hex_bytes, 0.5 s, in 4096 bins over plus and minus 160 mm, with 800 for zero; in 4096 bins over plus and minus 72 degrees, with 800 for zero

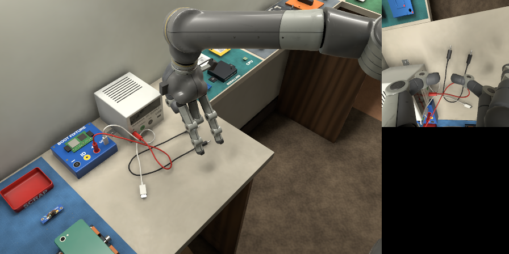R -25 675 661, -6 100 7, 58 10 -81, 22, tips 0 -23 157, 30 125 156, 0 22 160, -30 124 157. Camera 754, 0 74 68, 100 0 0

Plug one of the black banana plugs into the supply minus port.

92082890D7487AB898DAC800800800800800800800800800800800800
